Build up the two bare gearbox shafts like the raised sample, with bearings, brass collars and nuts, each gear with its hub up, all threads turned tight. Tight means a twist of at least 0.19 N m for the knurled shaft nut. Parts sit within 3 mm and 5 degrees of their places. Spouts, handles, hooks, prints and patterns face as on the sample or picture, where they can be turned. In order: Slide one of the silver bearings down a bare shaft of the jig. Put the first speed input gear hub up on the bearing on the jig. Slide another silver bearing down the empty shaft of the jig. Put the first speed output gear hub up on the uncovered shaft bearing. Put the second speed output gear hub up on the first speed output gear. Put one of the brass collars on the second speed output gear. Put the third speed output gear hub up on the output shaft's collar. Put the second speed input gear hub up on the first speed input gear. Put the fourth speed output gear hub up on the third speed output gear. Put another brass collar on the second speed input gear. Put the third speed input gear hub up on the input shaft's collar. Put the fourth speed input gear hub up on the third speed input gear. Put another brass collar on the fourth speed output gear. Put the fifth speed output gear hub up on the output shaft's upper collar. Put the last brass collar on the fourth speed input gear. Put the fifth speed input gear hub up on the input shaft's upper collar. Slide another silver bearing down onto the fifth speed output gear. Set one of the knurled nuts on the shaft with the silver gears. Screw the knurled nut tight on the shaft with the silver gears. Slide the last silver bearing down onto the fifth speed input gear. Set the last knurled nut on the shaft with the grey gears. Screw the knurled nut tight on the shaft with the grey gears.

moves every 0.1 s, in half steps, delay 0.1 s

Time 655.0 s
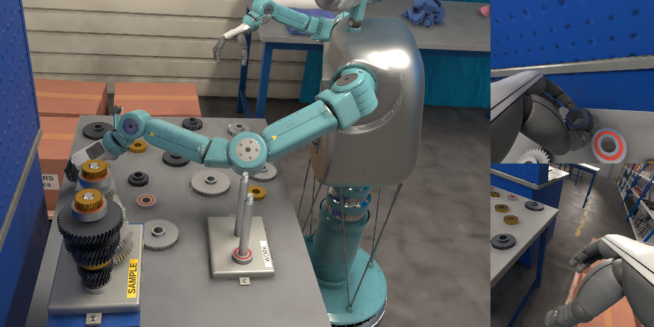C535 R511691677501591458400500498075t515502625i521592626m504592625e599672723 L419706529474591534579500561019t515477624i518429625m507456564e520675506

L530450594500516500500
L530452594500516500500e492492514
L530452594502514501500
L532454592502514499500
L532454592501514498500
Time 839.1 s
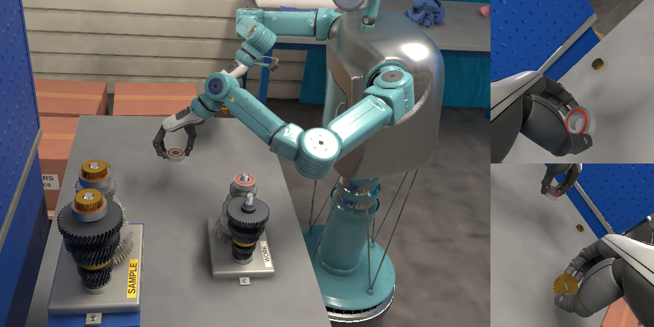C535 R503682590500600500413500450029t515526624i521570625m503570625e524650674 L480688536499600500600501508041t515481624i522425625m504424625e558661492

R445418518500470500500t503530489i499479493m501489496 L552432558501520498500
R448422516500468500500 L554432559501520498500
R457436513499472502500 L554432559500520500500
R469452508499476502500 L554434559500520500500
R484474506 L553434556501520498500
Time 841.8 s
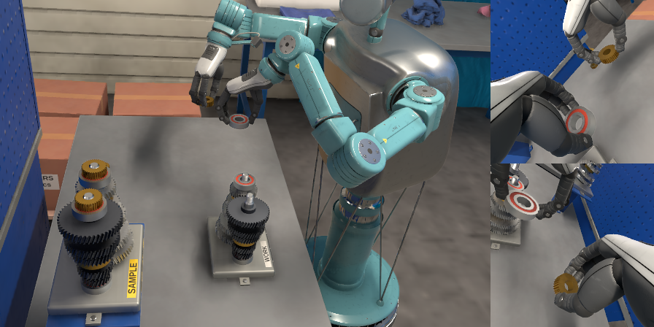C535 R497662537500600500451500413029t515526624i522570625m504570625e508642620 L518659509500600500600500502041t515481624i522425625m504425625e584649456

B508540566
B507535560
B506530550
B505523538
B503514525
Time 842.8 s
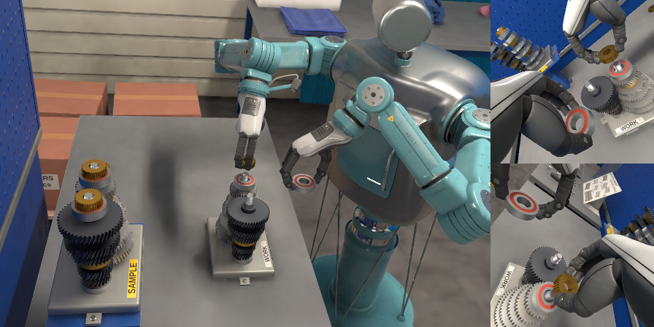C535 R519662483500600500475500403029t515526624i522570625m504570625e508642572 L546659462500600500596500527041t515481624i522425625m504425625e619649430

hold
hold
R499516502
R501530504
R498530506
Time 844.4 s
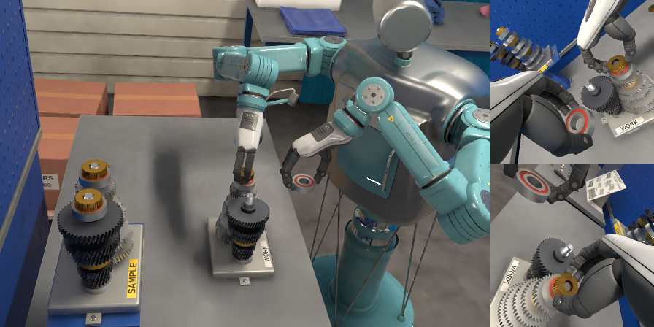C535 R518670483500600500476500403036t516521624i522573625m504573625e507647573 L546659462500600500596500527041t515481624i522425625m504425625e619649429

R501476502509498511500t499492500i500508500m500506500
R502486507521496520500t499494500i500505500m500504500
R502492507526496526500t500498500i500501500
R502492507526498526500
R502492507526498526500
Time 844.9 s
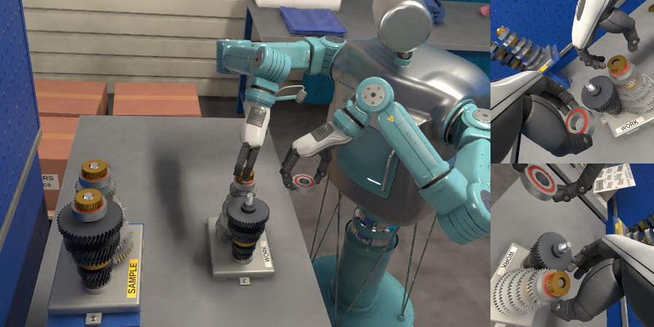C535 R518667485483597517477513404048t515515624i522578625m504578625e510638566 L547659461500600500596500527041t515481624i522425625m504425625e619649429

R502494507524496525500
R501502504514498516500
R499508502
hold
Ri499500500
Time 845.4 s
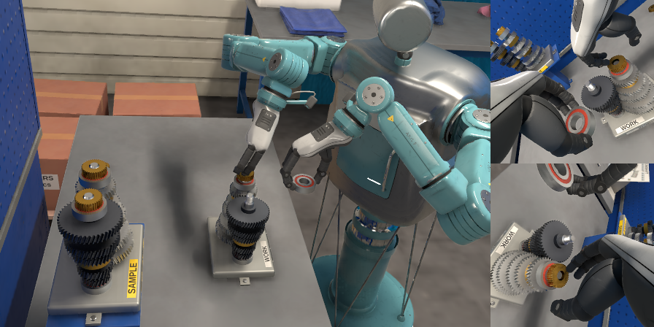C535 R518666486471592526476520405047t515516624i521578625m504578625e512635562 L547659462500600500596500527041t515481624i522425625m504425625e619649429

hold
hold
R481508509i500501501
R467508520
R478508535502500499500e484500535
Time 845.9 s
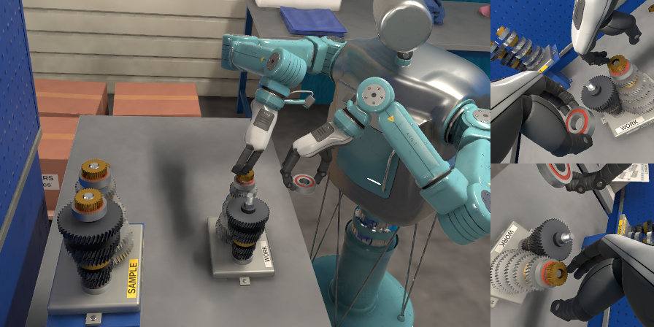C535 R515666488471592526477520405046t515516624i521576625m504578625e511635564 L547659461500600500596500527041t515481624i522425625m504425625e619649429

R500508544
R523508538
R537510523i501501500
R544510498
R540508476
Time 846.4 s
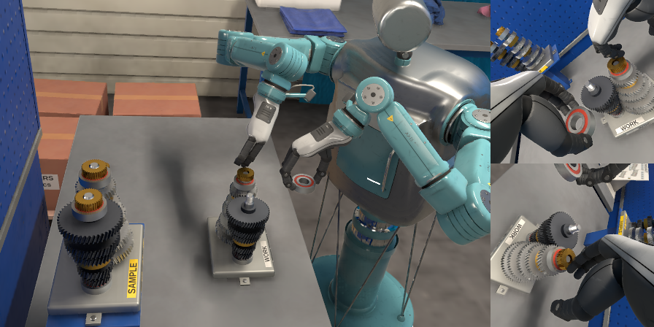C535 R521666494471592526476520405047t515516624i520577625m504578625e510635568 L547659462500600500596500527041t515481624i522425625m504425625e619649429

R520508460i502502500
R498508454
R475506464i502505501
R458506480i502507501
R453506505i501508501
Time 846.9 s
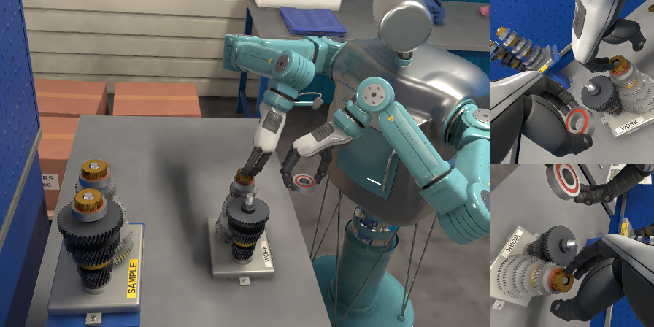C535 R519666485471592527477521405046t515516624i522575625m504578625e513634561 L547659461500600500596500527041t515481624i522425625m504425625e619649429

R459508528i500507501
R478510542i500506501
R499510548i499505501
R523510538e491496524
R540512521i500500501e498496506
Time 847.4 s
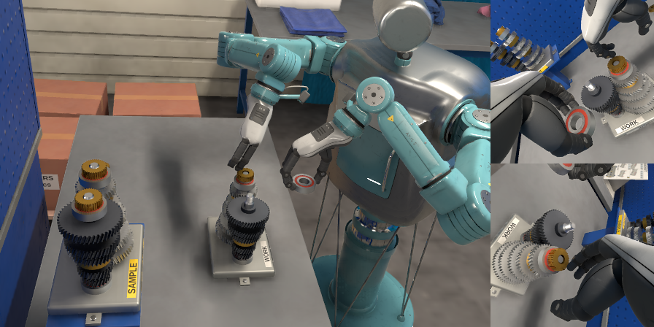C535 R516666494471592526476519405050t515516624i520583626m504578625e509635569 L546659462500600500596500527041t515481624i522425625m504425625e619649429

R547510496i502498500
R542510474i502499500
R521510460i502500499
R498508456i503501500
R475508464
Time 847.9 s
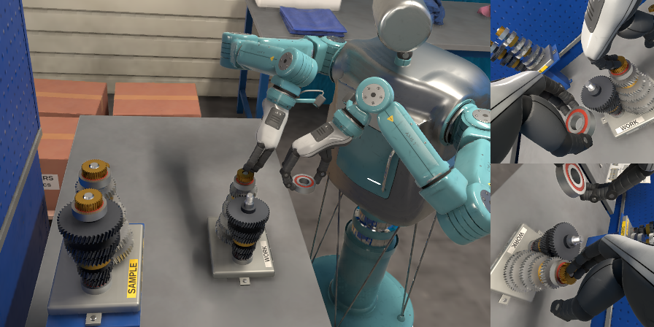C535 R522667487471592527476521405045t515516624i521574625m504578625e512634562 L547659462500600500596500527041t515481624i522425625m504425625e619649429

R460506479i502505501
R455506504i501507501
R459508526i500507501
R477508544i500507501
R499510548
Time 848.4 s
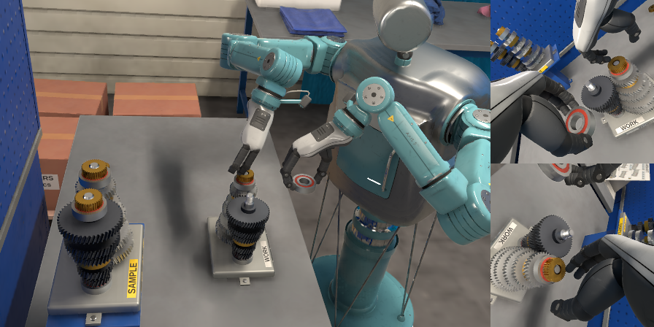C535 R515666490471592526477520405048t515516624i522579626m504578625e510635566 L547659462500600500596500527041t515481624i522425625m504425625e619649429

R523510538i499503500
R539512523
R546510498i501499500e506496485
R542508474i502499500e516492465
R522508458e520492458
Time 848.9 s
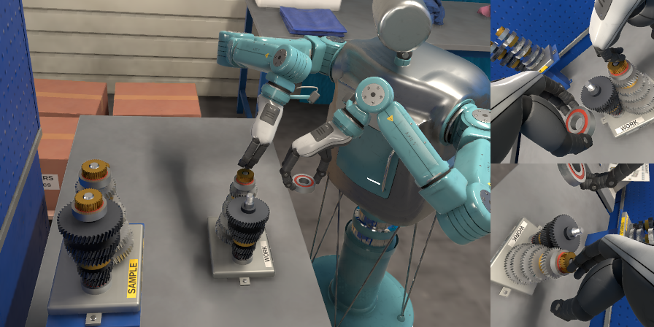C535 R523667493471592527476520405048t515516624i520578625m504578625e511634566 L547659462500600500596500527041t515481624i522425625m504425625e619649429

R498508454e519498462
R475506464i502503501
R460506480
R455506504i501505501
R459508526i500505501
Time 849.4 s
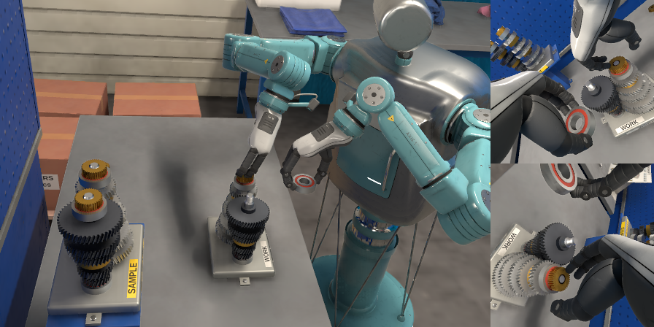C535 R517667486471592527477520405046t515516624i522576625m504578625e512634562 L547659461500600500596500527041t515481624i522425625m504425625e619649429

R478508542i500505500
R499510548
R522510539i500502500
R539510523
R547510496i501499501
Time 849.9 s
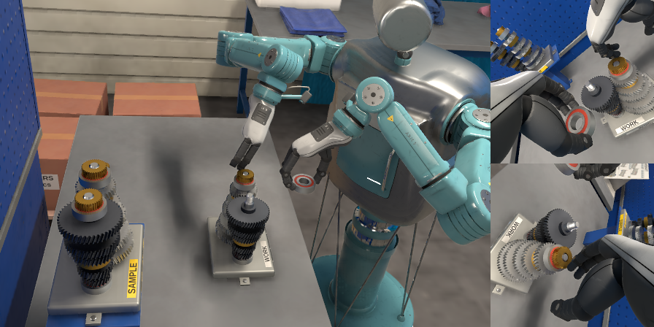C535 R518667495471592526476519405048t515516624i520580625m504578625e509635569 L546659462500600500596500527041t515481624i522425625m504425625e619649429

R542508474i501499501
R522508458
R498508456
R475508470
R464508488i501506500
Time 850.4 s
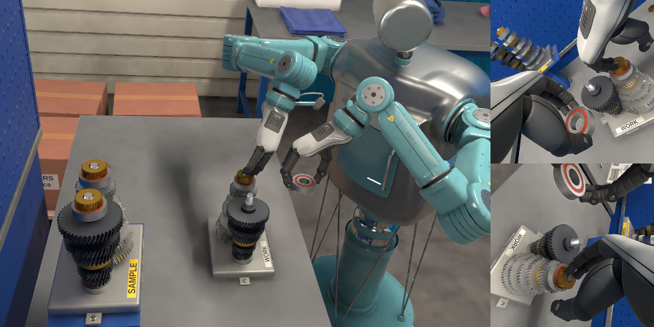C535 R521667486471592527477520405046t515516624i521575626m504578625e513635561 L547659462500600500596500527041t515481624i522425625m504425625e619649429

R469508498
Ri501506500
Ri500505500
hold
R495508503i500506500
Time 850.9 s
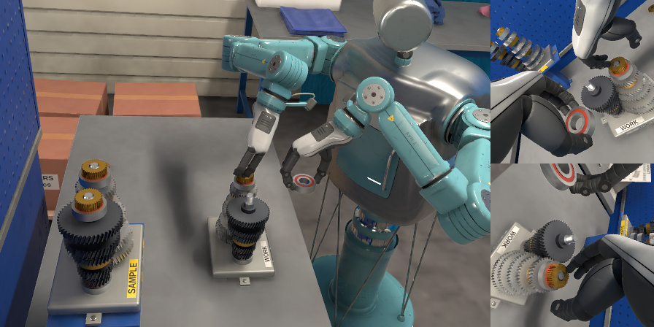C535 R518667486471592527477520405047t515516624i521577625m504578625e512635562 L547659462500600500596500527041t515481624i522425625m504425625e619649429

R481508509e491500516
R467508520e487502525
R478508535i500505501e484504535
R498508543
R523508538i499503501
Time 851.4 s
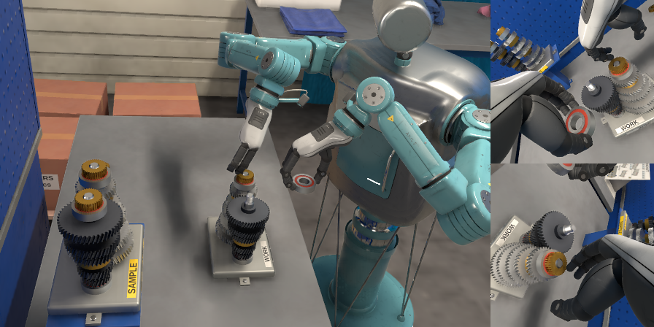C535 R515667492471592526477520405050t515516624i521583626m504578625e509635569 L547659462500600500596500527041t515481624i522425625m504425625e619649429

R539510523
R547510496i501497500
R542508474i502498500
R522508458
R498506454i502501500
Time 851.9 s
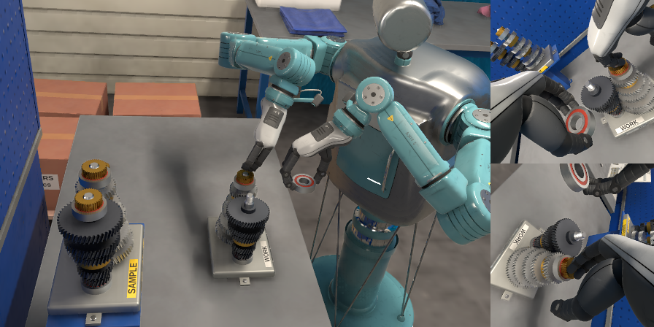C535 R523668490471592527476520405046t515516624i520576625m504578625e511635564 L547659462500600500596500527041t515481624i522425625m504425625e619649429

R475506464
R458506478i502505501
R453506504i502506501
R459506526i501507501
R477508544i500507501
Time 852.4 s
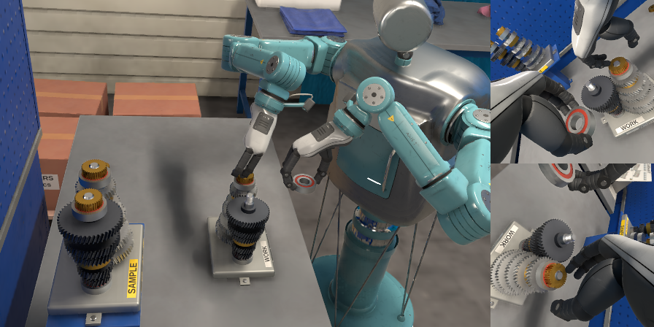C535 R515667487471592526477520405047t515516624i523578625m504578625e511635564 L547659461500600500596500527041t515481624i522425625m504425625e619649429

R499508549e482500541
R522510541i499499500
R536512527i499491500
R544512500i500487500
R542510476i501488500
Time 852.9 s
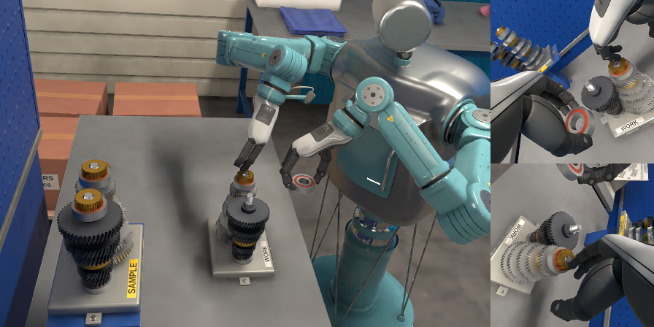C535 R521667494471592526476519405050t515516624i520582626m504578625e509635568 L546659462500600500596500527041t515481624i522425625m504425625e619649429

R523508461i502492499
R500506456i502497500
R475504470
R462502487i501505501
R471496498i500506501
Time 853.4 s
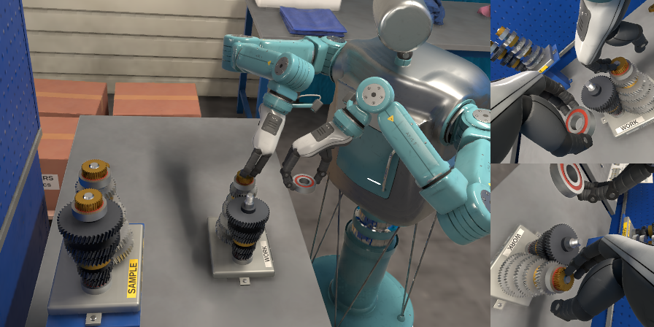C535 R519668486471592527477521405044t515516624i522571625m504578625e512635562 L547659462500600500596500527041t515481624i522425625m504425625e619649429

R487490501499498498500i500507501
R499492498493490490500
R499500496488480482500
R497506497486474477500i499500500
R499508496486472477500
